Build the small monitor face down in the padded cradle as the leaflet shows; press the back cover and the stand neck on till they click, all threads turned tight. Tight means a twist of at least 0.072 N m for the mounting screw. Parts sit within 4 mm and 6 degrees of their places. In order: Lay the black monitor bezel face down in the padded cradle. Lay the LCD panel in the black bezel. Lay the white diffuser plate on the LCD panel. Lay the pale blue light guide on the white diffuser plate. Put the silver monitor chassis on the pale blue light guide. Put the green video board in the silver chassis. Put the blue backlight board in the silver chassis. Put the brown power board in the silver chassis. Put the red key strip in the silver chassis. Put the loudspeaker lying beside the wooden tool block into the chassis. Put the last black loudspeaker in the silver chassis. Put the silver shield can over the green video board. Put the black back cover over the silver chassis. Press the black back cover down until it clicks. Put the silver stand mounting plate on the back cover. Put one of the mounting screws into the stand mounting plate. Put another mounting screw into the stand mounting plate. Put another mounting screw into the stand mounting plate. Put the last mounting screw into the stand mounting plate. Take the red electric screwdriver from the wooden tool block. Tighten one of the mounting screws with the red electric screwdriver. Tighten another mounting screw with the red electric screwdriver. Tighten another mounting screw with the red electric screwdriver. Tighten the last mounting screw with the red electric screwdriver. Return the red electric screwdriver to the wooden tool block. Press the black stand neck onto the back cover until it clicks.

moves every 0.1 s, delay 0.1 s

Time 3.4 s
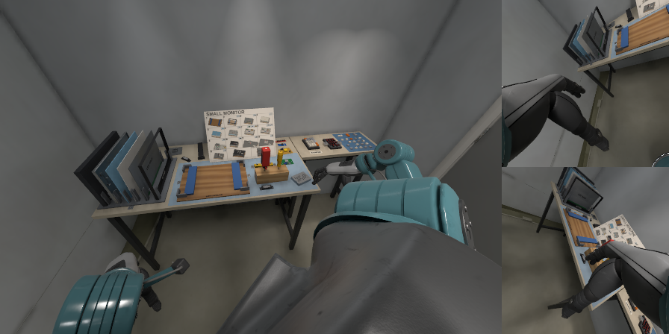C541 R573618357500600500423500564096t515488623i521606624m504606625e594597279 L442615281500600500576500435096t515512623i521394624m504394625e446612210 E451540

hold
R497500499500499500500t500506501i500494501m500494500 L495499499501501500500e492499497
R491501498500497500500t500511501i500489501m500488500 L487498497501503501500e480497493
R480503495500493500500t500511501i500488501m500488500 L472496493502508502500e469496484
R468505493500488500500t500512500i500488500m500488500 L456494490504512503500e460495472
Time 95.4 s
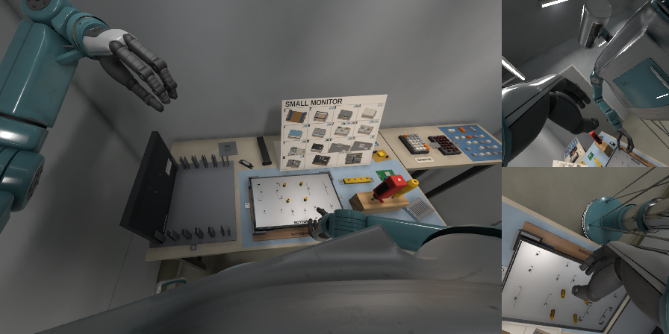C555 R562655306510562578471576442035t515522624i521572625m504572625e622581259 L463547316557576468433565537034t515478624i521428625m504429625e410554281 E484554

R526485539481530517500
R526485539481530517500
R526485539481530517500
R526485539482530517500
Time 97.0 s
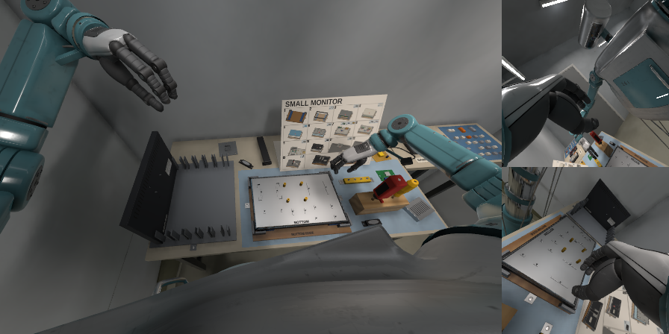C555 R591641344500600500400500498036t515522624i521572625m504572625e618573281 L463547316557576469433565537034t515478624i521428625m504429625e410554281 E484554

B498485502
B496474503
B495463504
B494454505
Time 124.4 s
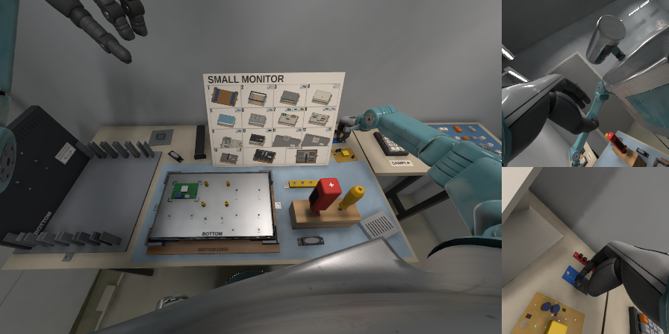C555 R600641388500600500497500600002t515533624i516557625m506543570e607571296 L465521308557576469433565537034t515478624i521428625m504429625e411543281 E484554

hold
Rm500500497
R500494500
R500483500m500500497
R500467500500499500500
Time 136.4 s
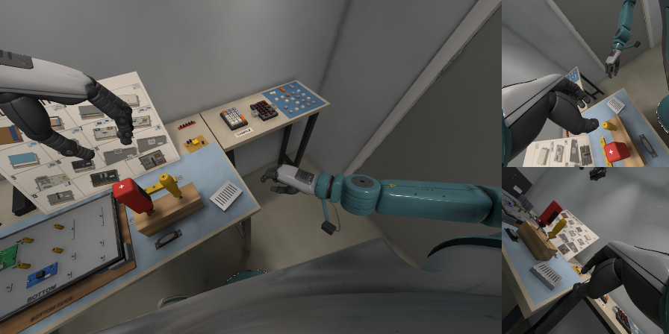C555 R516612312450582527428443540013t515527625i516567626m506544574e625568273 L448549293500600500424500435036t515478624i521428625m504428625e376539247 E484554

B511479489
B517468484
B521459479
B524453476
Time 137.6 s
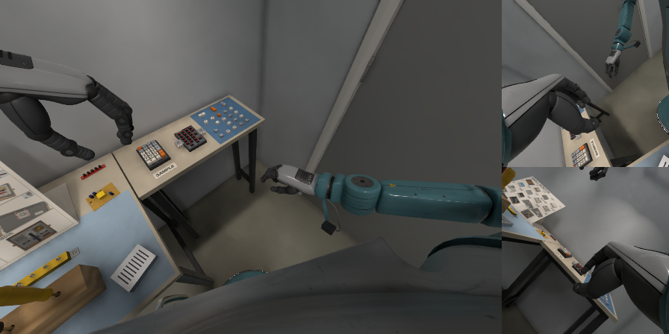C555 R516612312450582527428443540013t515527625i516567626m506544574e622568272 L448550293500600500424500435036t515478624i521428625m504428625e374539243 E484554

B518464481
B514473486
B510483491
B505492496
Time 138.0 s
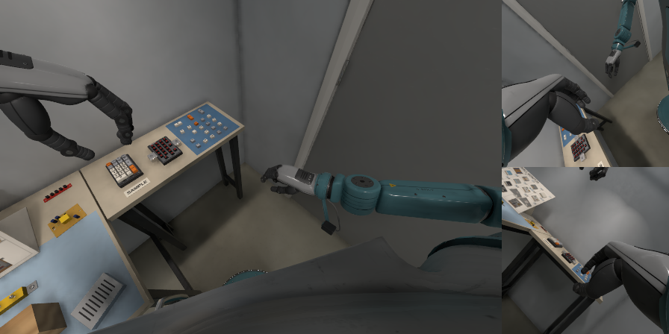C555 R515612312450582527428443540013t515527625i516567626m506544574e624568272 L448550293500600500424500435036t515478624i521428625m504428625e375539245 E484554

hold
hold
hold
hold
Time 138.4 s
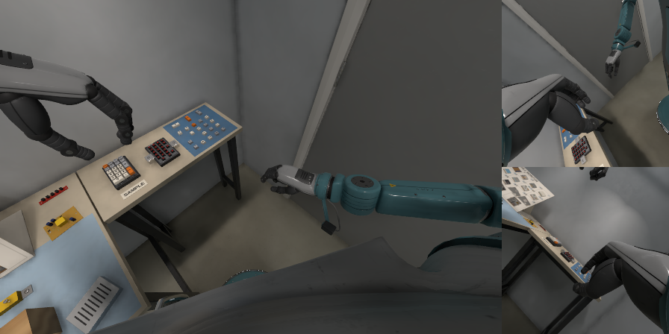C555 R516612312450582527428443540013t515527625i516567626m506544574e625568273 L448550293500600500424500435036t515478624i521428625m504428625e377539247 E484554

hold
hold
hold
E511496
E534489
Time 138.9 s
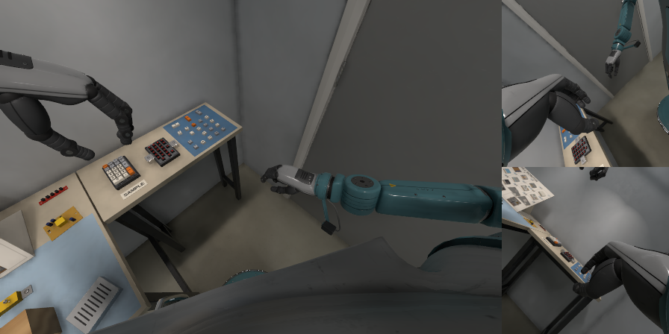C555 R516612312450582527428443540013t515527625i516567626m506544574e625568273 L448550293500600500424500435036t515478624i521428625m504428625e377539247 E484554

E565480
E597471
E625464
E644458
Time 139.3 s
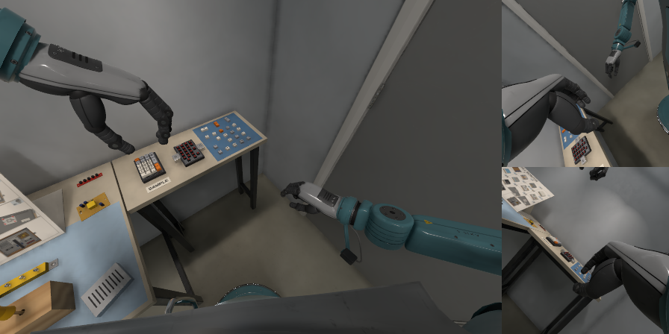C551 R534614306457582538439443555013t515527625i516567626m506544574e632569243 L463551303500600500412500453036t515478624i521428625m504428625e384541274 E497550

E652455
E650456
E637460
E615466
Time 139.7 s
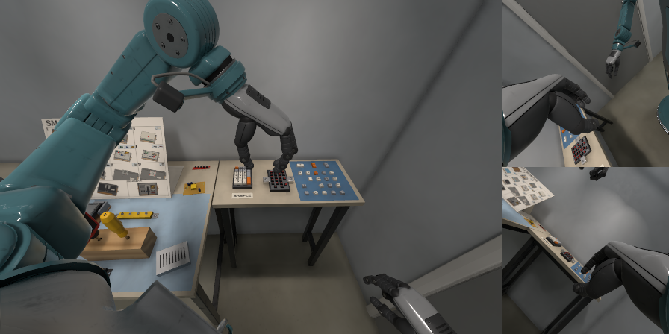C540 R573618271488582556483443580013t515527625i516567626m506544574e615573162 L515555310500600500401500515036t515478624i521428625m504428625e433545334 E534540

E585475
E551485
hold
hold
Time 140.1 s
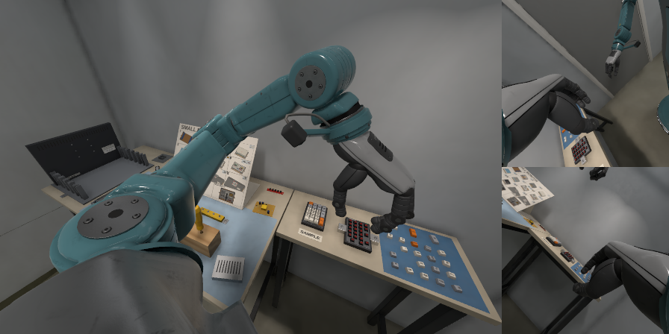C533 R585621237512582556518443580013t515527625i516567626m506544574e578576121 L547558297500600500416500554036t515478624i521428625m504428625e483548352 E558533

hold
hold
hold
hold
L500503505500496500500
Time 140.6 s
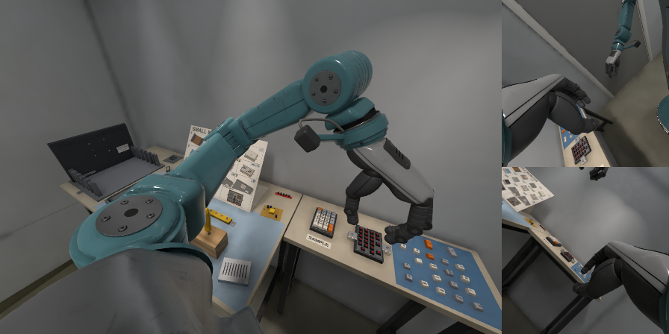C533 R585621235514582555520443579013t515527625i516567626m506544574e575576119 L550558295500600500418500557036t515478624i521428625m504428625e487548353 E560532

L501508512500490500500
L502515522500480500500
L503521531500472500500
L503526538500466500500
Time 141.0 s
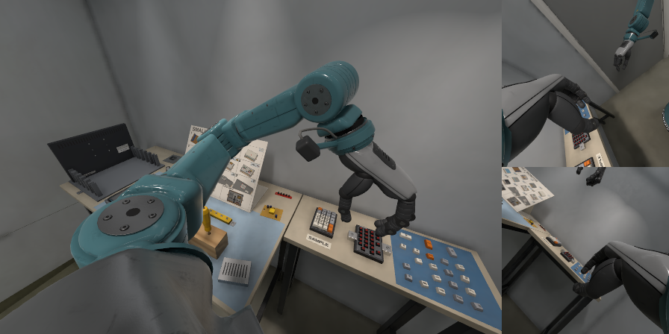C533 R585621235514582555520443579013t515527625i516567626m506544574e575576119 L550562302500600500408500539036t515478624i521428625m504428625e482549353 E560532

L503528542500463500500
L504529543500462500500
L504529544501462500500
L504530544501462500500
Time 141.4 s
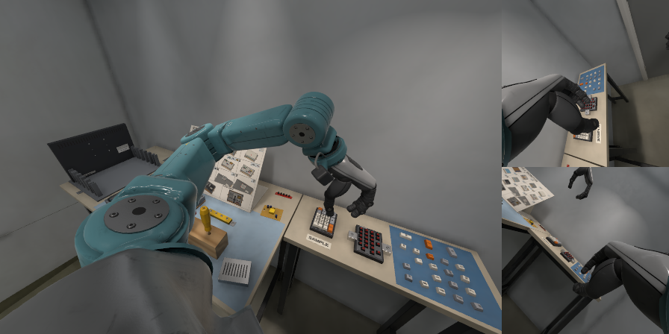C533 R585621235514582555520443579013t515527625i516567626m506544574e575576119 L552574319500600499401500486036t515478624i521428625m504428625e471552354 E560532

L504530543501462500500
L504529543501461500500
L504529543501461500500
L503530543501461500500
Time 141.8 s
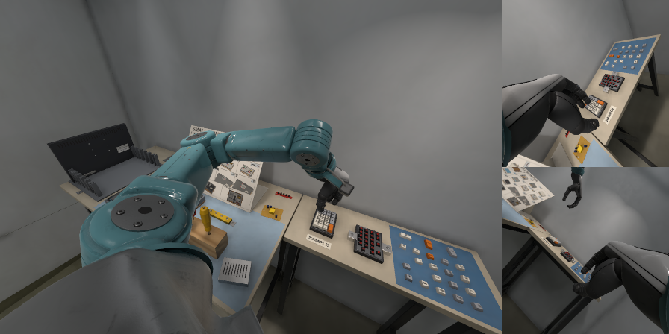C533 R585621235514582555520443579013t515527625i516567626m506544574e575576119 L553587338500600500423499436036t515479624i521428625m504428625e469556354 E560532

L501530543500461500500e513510498
L496531541500462500500e511510498
L490532538501462500500e509510498
L483533535501461500500e507513497
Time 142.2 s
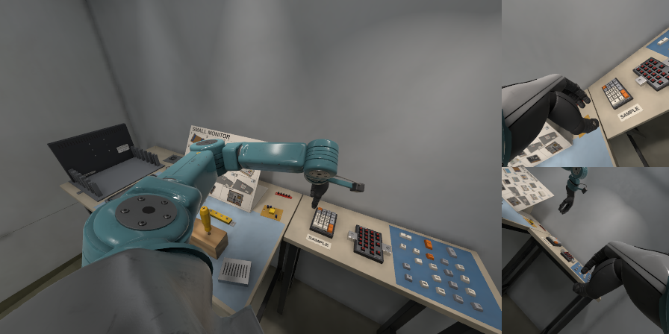C533 R585621235514582555520443579013t515527625i516567626m506544574e575576119 L552599355500600499469499405036t515479624i521428625m504428625e474560353 E560532

L479533534501461500500
L476534533501462501500
L475535533500462501500
L475534533500462500500
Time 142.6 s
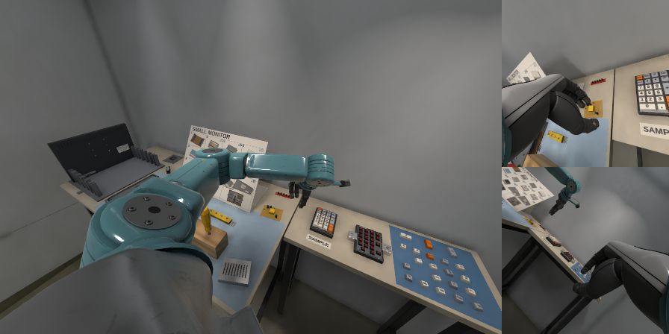C533 R585621235514582555520443579013t515527625i516567626m506544574e575576119 L543614370500600500525500403036t515479624i521428625m504428625e476566352 E560532

L475534533501462500500
L475534533501462500500
L476534532500462500500e516510495
L477533531500464500500
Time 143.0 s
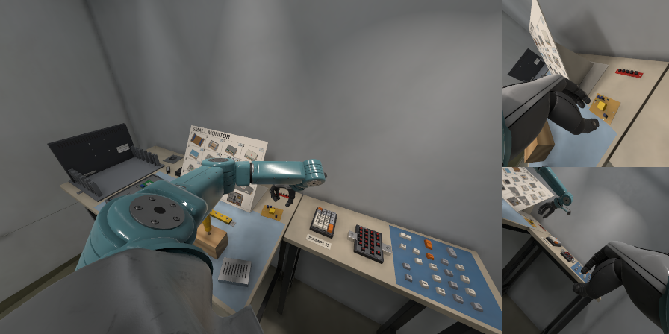C533 R585621235514582555520443579013t515527625i516567626m506544574e575576119 L532628384500600499573499431036t515479624i521428625m504428625e479572349 E560532

L480530528501468500500
L486524517501480500500
L494517507501492500500
L499508502501498500500
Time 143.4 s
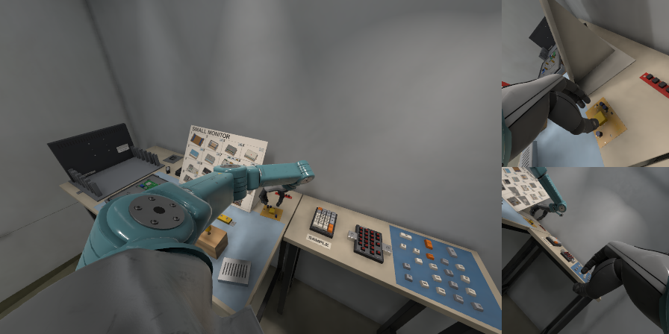C533 R585621235514582555520443580013t515527625i516567626m506544574e575576119 L524639393500600500593500463036t515479624i521428625m504428625e487576347 E560532

hold
L500500500
hold
L501501499
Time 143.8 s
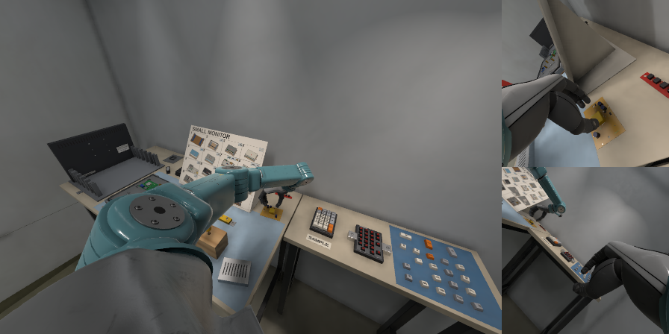C533 R585621235514582555520443579013t515527625i516567626m506544574e575576119 L524641393500600500593500464036t515479624i521428625m504428625e488576346 E560532

L504507498
L506513497499501501500
L504516497
L502515499500500500500
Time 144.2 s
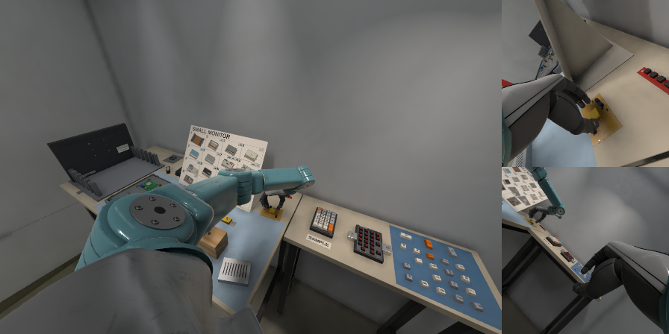C533 R585621235514582555520443579013t515527625i516567626m506544574e575576119 L526644392499600499593500463036t515479624i521428625m504428625e491578345 E560532

L500513500
L500509500
hold
L500502500
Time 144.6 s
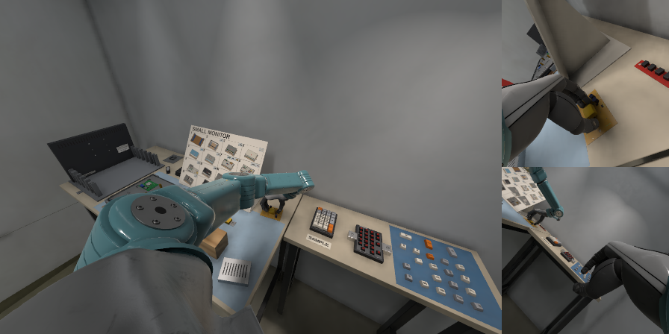C533 R585621235514582555520443579013t515527625i516567626m506544574e575576119 L526649392500600499593500464036t515479624i521428625m504428625e493580343 E560532

hold
L500500500t500495500i500505500m500505500
hold
Li500505500m500505500
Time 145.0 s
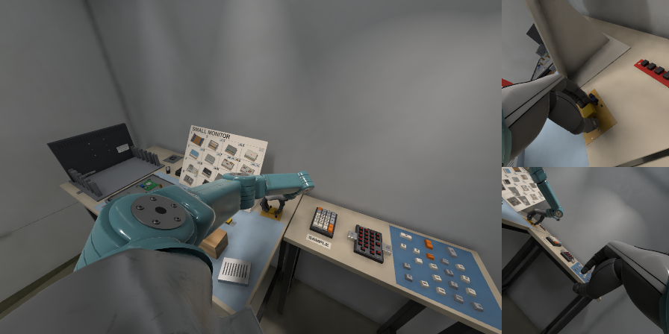C533 R585621235514582555520443579013t515527625i516567626m506544574e575576119 L526649392500600500593500464032t515477624i521430626m504430625e493580343 E560532

Lt500496500i500506500m500505500
Li500506500m500505500
Lt500497500i500506500m500505500
Lt500501500i500501500m500505500
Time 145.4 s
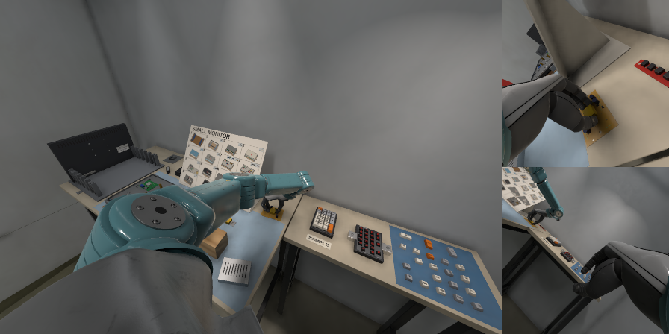C533 R585621235514582555520443579013t515527625i516567626m506544574e575576119 L526649392500600500593500464022t515473624i521436626m504436626e493580343 E560532

Lt500496499i500503499m500501499
Lt501490498i500506498m500502499
Lt502483496i500510497m500503498
Lm500504498
Lt501484496i499511497m500506498
hold
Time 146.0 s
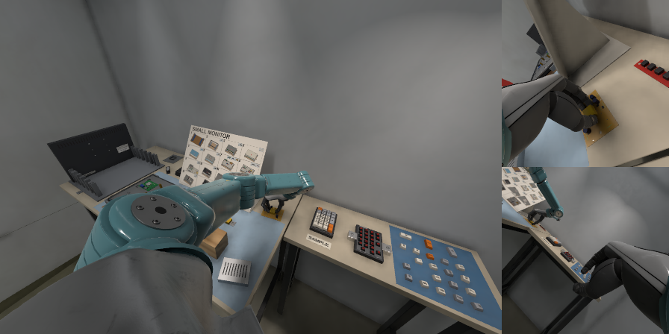C533 R585621235514582555520443579013t515527625i516567626m506544574e575576119 L526649392500600500593500464019t515471624i521438626m504437625e493580343 E560532

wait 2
L500488500
L501477498500502500500
L505471491501511501500
L509472482502521502500
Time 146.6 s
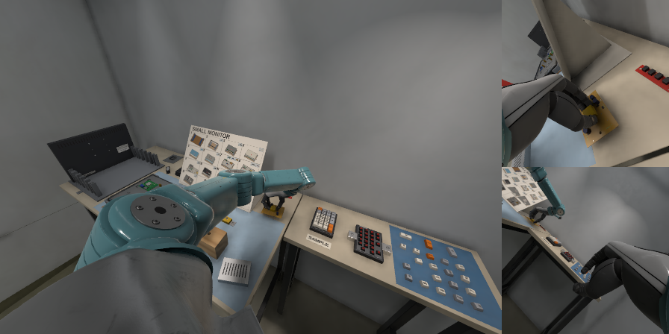C533 R585621235514582555520443579013t515527625i516567626m506544574e575576119 L526643391499600500592500461019t515471624i521438626m504437625e491578345 E560532

L513474473503530503500e476489510
L515477467503536504500
L516478465503539504500
L516478465503540503500
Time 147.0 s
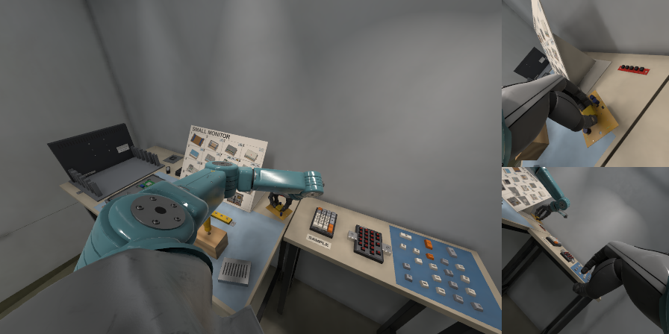C533 R585621235514582555520443579013t515527625i516567626m506544574e575576119 L532632380496600506565507425019t515471624i521438626m504437625e481574348 E560532

L516477465504540502500
L515476467504539502500
L510474474504539501500
L504471484504539500500
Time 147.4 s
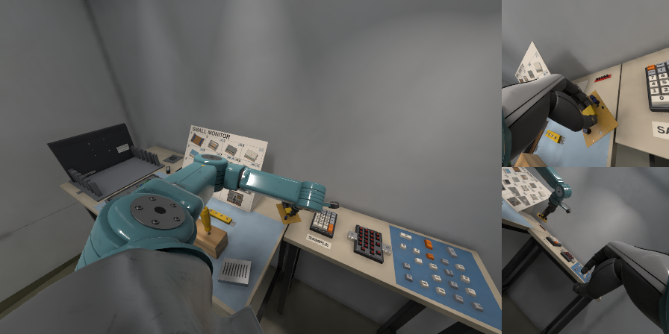C533 R585621235514582555520443579013t515527625i516567626m506544574e575576119 L539623367498599514513514402019t515471624i521438626m504437625e473570350 E560532

L496467497505539499500
L489464507505539498500
L484463515504538498500
L483464518503534498500
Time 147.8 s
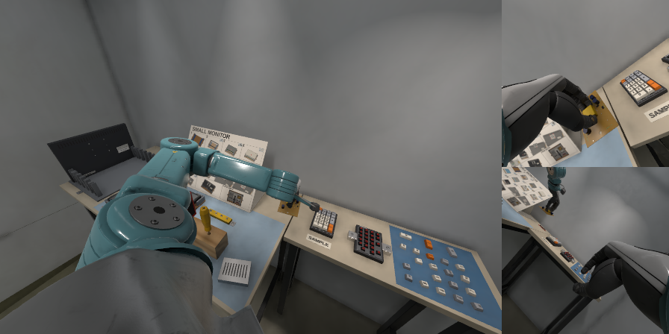C533 R585621235514582555520443579013t515527625i516567626m506544574e575576119 L537609366509598520458522412019t515471624i521438626m504437625e454559351 E560532

L486471515502525498500
L491480511501516498500
L496491507500508498500
L499497503
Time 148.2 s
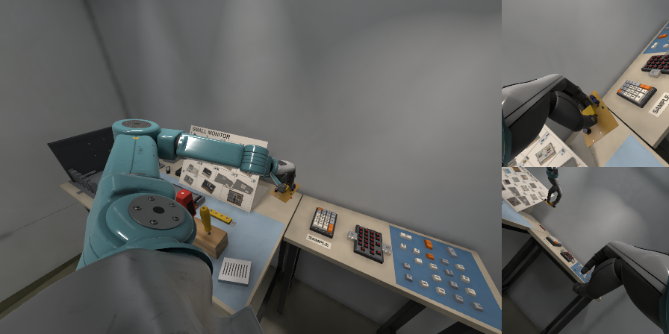C533 R585621235514582555520443579013t515527625i516567626m506544574e575576119 L532598371517597518433525431019t515471624i521438626m504437625e435545345 E560532

hold
hold
B499504505
B495514518
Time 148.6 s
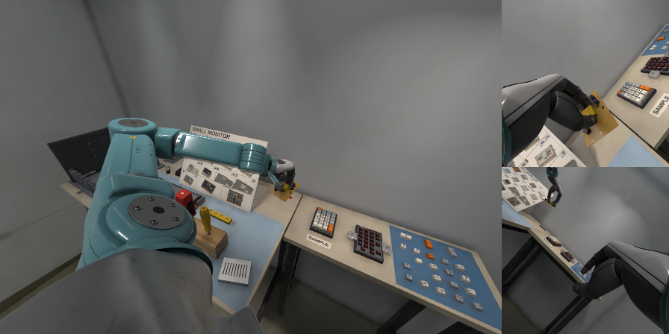C533 R585621235514582555520443579013t515527625i516567626m506544574e575576119 L532598372518597518432526431019t515471624i521438626m504437625e434544344 E560532

L499500502500500500500 B490526535
B485537551
B483544560
B482544560
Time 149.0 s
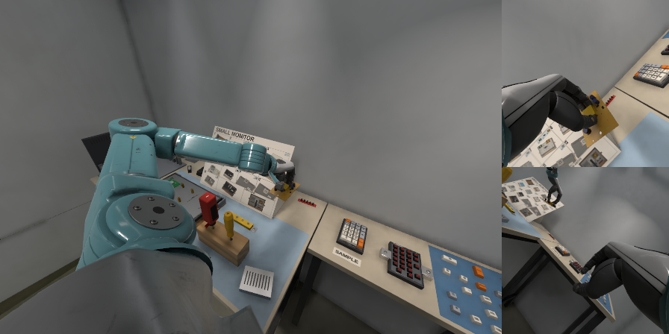C533 R585621235514582555520443579013t515527625i516567626m506544574e574576115 L532598372518597518432526431019t515471624i521438626m504437625e439544343 E560532

B484539554
B488530542
B494517524
hold
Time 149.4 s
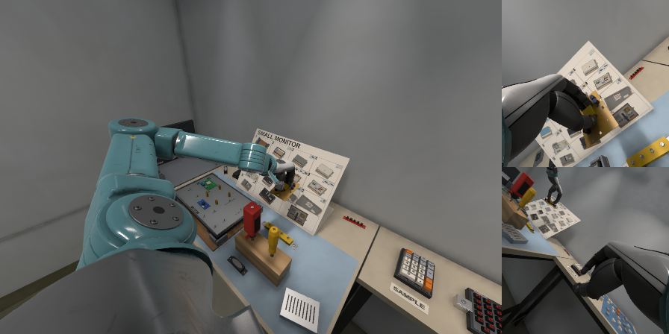C533 R585621235514582555520443580013t515527625i516567626m506544574e576576117 L532598372519597518432526431019t515471624i521438626m504437625e437544343 E560532

hold
hold
hold
hold
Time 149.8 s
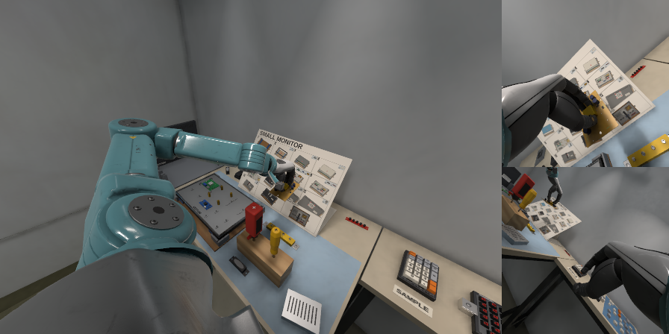C533 R585621235514582555520443579013t515527625i516567626m506544574e575576119 L532598372518597518432526431019t515471624i521438626m504437625e434544344 E560532

hold
hold
L494502500499496500500
L486506501499490501500
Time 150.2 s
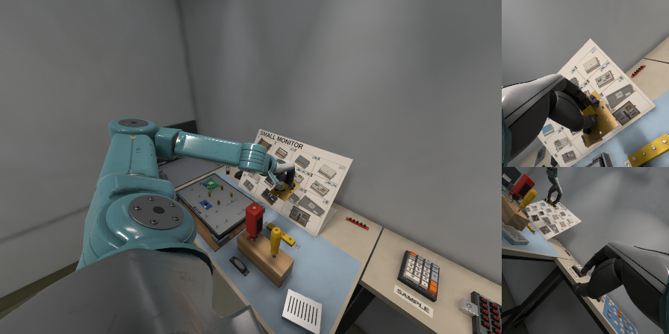C533 R585621235514582555520443579013t515527625i516567626m506544574e575576119 L532598372518597518433526431019t515471624i521438626m504437625e434544344 E560532

L474511501498482502500
L464516501496474502500
L455519501495468502500
L451521501495465503500
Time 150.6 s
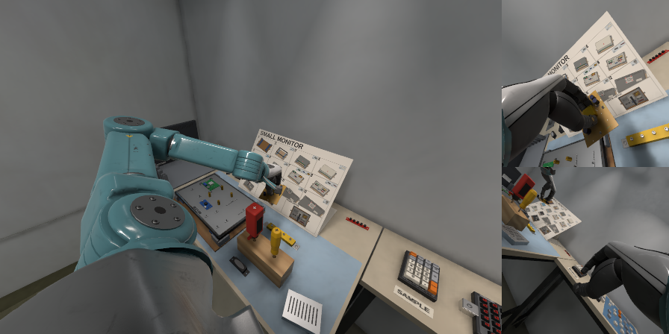C533 R585621235514582555520443579013t515527625i516567626m506544574e575576119 L519604372511598518456521413019t515471624i521438626m504437625e432543343 E560532

L449522502494463503500
L451523505494463502500
L457526512494463500500
L464529520494463500500
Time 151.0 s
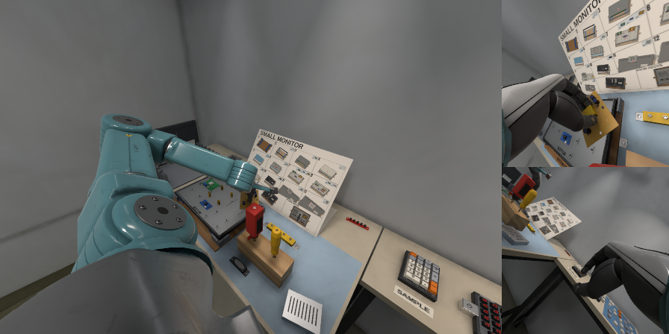C533 R585621235514582555520443579013t515527625i516567626m506544574e575576119 L498613373501599512505512401019t515471624i521438626m504437625e431542342 E560532

L474532531494463499500
L482534539494464498500
L488535539495467498500
L491532533496473499500
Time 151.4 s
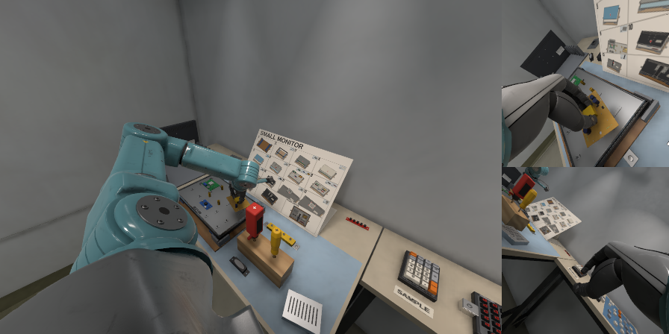C533 R585621235514582555520443579013t515527625i516567626m506544574e575576119 L488627386499600503555503417019t515471624i521438626m504437625e437548345 E560532

L495524520498484499500
L498515508
L500507501500499500500
hold
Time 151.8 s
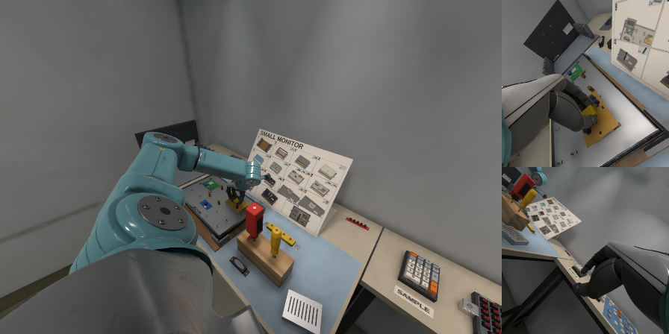C533 R585621235514582555520443580013t515527625i516567626m506544574e575576119 L486636393500600500571500429019t515471624i521438626m504437625e444555348 E560532

hold
hold
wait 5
L501502500501500500500
L501505501501500499500
